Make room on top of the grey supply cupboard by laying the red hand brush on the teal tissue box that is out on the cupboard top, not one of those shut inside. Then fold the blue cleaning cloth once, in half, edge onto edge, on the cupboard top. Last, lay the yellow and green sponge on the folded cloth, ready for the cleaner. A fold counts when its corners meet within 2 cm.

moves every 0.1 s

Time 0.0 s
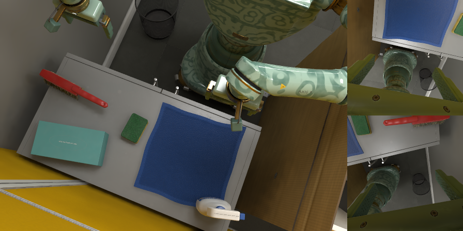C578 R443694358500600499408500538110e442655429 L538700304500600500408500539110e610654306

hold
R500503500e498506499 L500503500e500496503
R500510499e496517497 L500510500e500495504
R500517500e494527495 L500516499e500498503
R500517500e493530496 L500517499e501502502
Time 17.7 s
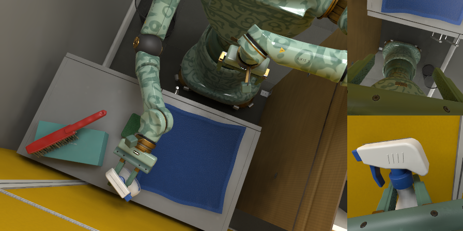C578 R456717249445514418417500556030e480734363 L549719332500600500408500539110e616650308

R472513511500509500500
R487516506
R498510502
R500503501
hold
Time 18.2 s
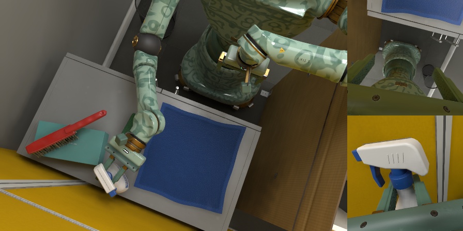C578 R448724252438514423422500562030e479736364 L549719331500600500408500539110e616649308

hold
hold
hold
R501497502
R502496502
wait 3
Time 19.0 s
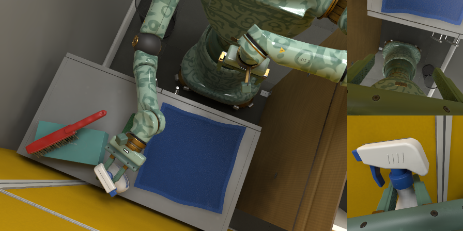C578 R449723252438514423422500562030e480736365 L549719331500600500408500539110e616649308

R500505501
R500513502
R501515502
R501510501
hold
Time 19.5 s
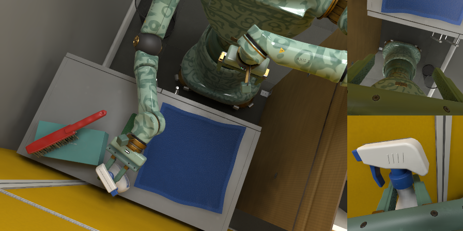C578 R449729252438514422422500562030e480738366 L549719331500600500408500539110e616649308

R501501502500500500512
hold
hold
hold
hold
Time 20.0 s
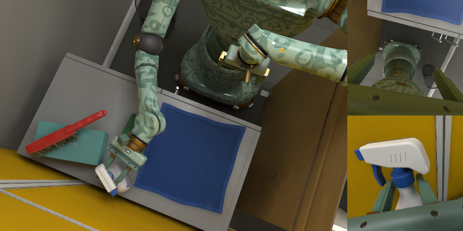C578 R449730252438514422422500562042e480738366 L549719332500600500408500539110e616650308

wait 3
R500500500
hold
R500499500
R500499500
hold
hold
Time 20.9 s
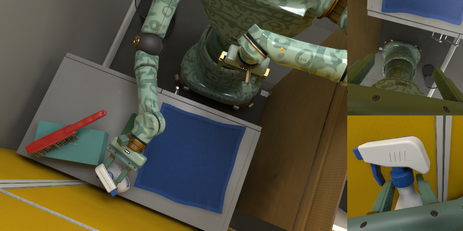C578 R449730252438514423422500562042e480738366 L549719332500600500408500539110e616649308

hold
Le499485511
Le498469523
Le496463530
Le494466532
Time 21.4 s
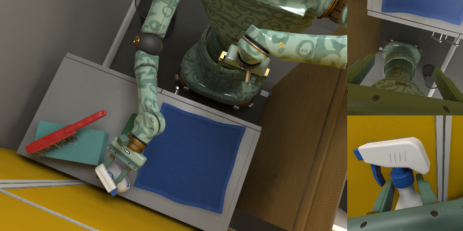C578 R449730252438514423422500562042e480738366 L549719332500600500408500539110e615640316

Le492469534
Le490471536
Le488474538
R500499501 Le490482530
L500499500
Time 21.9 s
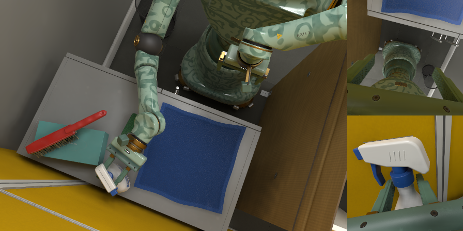C578 R449730252438514422422500562042e480739366 L549719332500600500408500539110e611626333

hold
hold
hold
R506497509 L502503498500503499500
R513496518 L503507495501507498500e500509486
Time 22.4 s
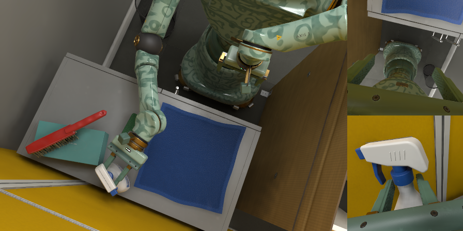C578 R450730255438514422422500562042e480739367 L550720331501600500409501541110e610626334

R522494529e501519519 L505513492502512497500e501517475
R528493536e503522523 L507517489502516495500e501523468
R528496535503496501500 L508519488502518495500e501529465
R522502529506492502500 L507519487503518495500e502533465
R516506522509488503500 L507520487503519494500e502535467
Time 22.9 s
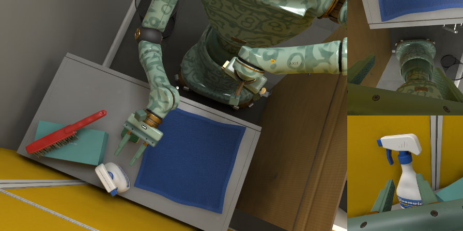C578 R463729270444518419417495556042e480749378 L553729325510599503425505566110e611639318

R512509517510486504500 L507520486502519494482e499532474
R511511515511484504500 L507520487502518495500
R512511515511484503500 L507519487502518495477
R512512515511484503500 L508519487502518494500
R511512516511484504500 L508519486502519494478
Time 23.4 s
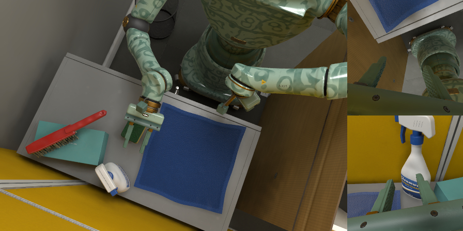C578 R469735278466531411406481529042e469748388 L557740317521598502452509588055e609652308

R510512516511484504500 L507519486503519495500
R511512516511484503500 L507519486503518495482
R512512516511484503500 L508519486502518495500
R511512517511484503496 L507519486502519495500
R510512517511484503500 L507519486502519495500
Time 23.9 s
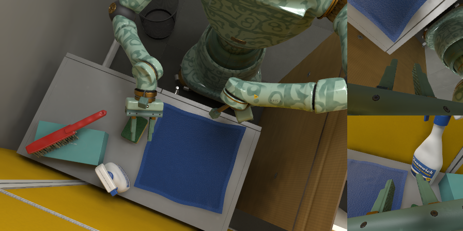C578 R475741286489548413404473497042e457742397 L560750309531595498486507599030e607663303

R510512517512484504494 L507519486502518494500
R511511517511484504500 L508519486502518494500
R511512518511484503500 L507519485502518495500
R510511518511484503500 L507518486502518495500
R510512518512484503495 L506517486502518495500
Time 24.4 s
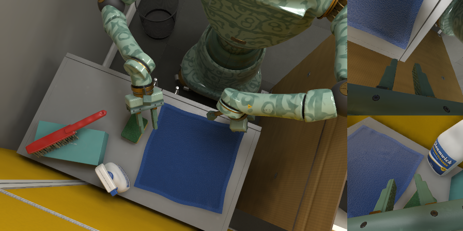C578 R480747295510564424411471465031e449734401 L563760302539592490519502598030e605673300

R510511518511484503500 L505514489502514496500
R510512519511484504500 L504510492501510497500
R510511519511484504500 L502505497
R509511519511485503500 L500501499500502500500
R509511519511485503500 L500499500
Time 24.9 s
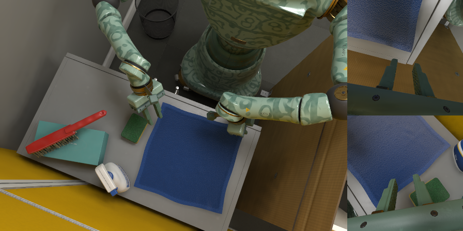C578 R485753303523577441425476439031e446728401 L564764299540591487531500595030e604678299

R509511519511484504500
R509512520512484504500
R508511520511485503500
R508510520511485503500
R508510520511484504500
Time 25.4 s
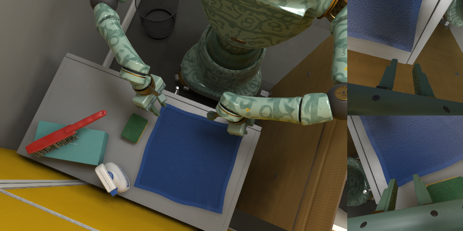C578 R490760314532589468449488415031e445725398 L564764299540591487531500595030e604677299

R508510519511484504500
R507510518511485503500
R505508515509489503500
R504505511506492502500
R502502506
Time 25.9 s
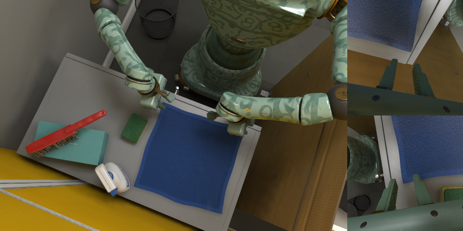C578 R493764322532594489469499405031e446723394 L564764298540591487531500595030e604677299

R501500502
R501500501500500500500
hold
R500499500
R500499500
R501505500 L501505500
R503515499 L504514500
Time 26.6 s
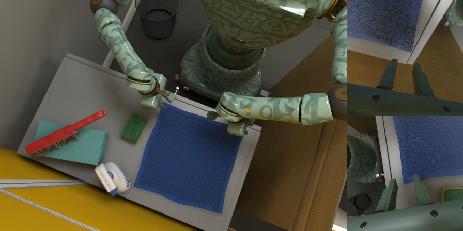C578 R493765322532594489469500405031e446723393 L564765298540591487531500595030e604678299

R504522498 L505522500
R504524498 L505524500
R504521499500500500500 L504521500
R502517500 L503516500
R501510500 L501510500
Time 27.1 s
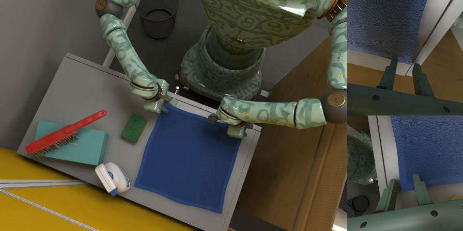C578 R495776321533594489469500405031e449729394 L567776298540591487531500595030e604686298

hold
R500503501
hold
hold
R500503500501500500492 L500502500501500500493
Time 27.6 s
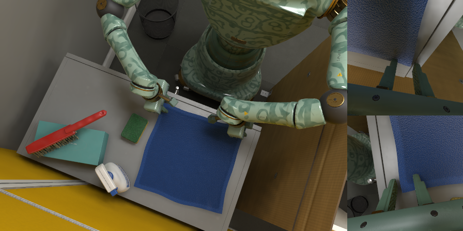C578 R495776321532594489469499405031e449729394 L567776298540591486531501595030e604686298

R499502499501500500484 L500502499501500500485
R499502498 L500503499
R500502499501500500493 L500503498500500500493
R500502498
R500502498501500500495 L500502498501500500495
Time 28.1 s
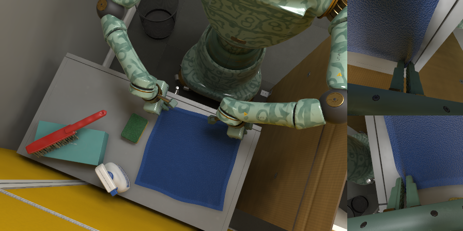C578 R495776320533594489469500405003e450729393 L566776297540591486531501595003e604686298

R499502498 L500503497
R499502498
hold
hold
hold
R500495503 L501495501
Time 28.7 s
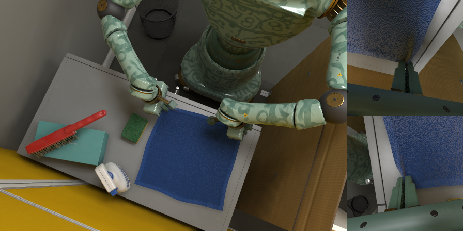C578 R495776319533594489469500405003e450729392 L566776297540591487531500595003e604687298

R501486506 L502486504
R503475509500500501500 L504476509
R505468513 L505468513
R500507498500500500500 L501500501500500500500
hold
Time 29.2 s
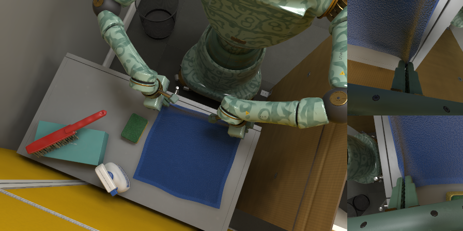C578 R495772321532594490469500405003e447726393 L566773298540591487531500595003e605684298

hold
hold
L501499501
hold
hold
L500500500
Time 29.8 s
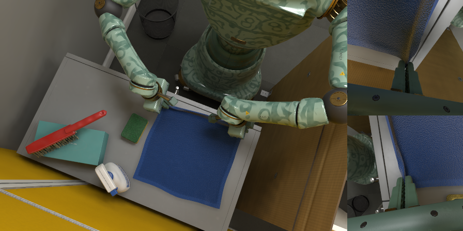C578 R495773321532594489469500405003e448727393 L566773298540591487531500595003e605684298

Le495492502
Le489484505
Le486480507
hold
Le495493503
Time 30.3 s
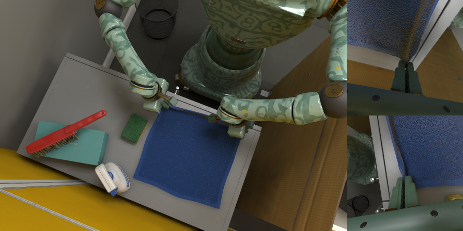C578 R495773321532594489469500405003e448728393 L566773298540591487531500595003e600678300

hold
hold
hold
hold
R501492502 L501492502e507499498
R502484505501500500500 L502484505e509496498
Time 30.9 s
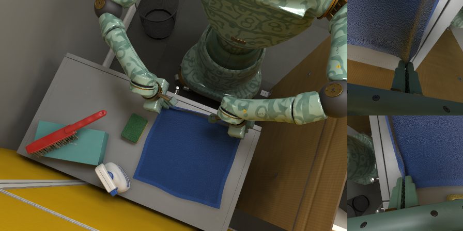C578 R495772321532594489469500405003e448727393 L566772298540591487531500595003e601677300

R503476508 L503476508e510488500
R503472511 L504472511
R504469514501500501500 L505469513
R504468515 L505468515
R505467515501499502500 L505467515
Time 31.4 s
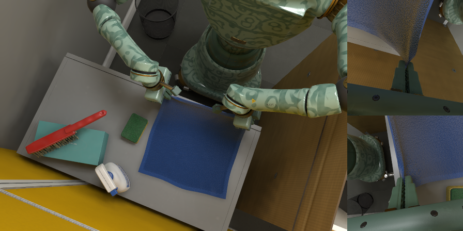C578 R497757327531594490469500405003e444719394 L568758304539591486531501595003e605666302

R505467515 L505466515501500499500
R505467515501500502500 L506466516
R505467515 L506468515
R504472513501500501500 L505473512
R503479510 L503479510
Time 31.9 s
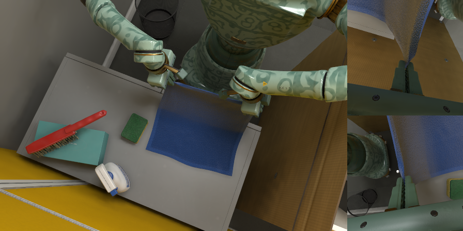C578 R499741334528595490469500405003e441708394 L571741311540591487531500595003e610653307

R502488505 L501488506
hold
hold
L501500500
hold
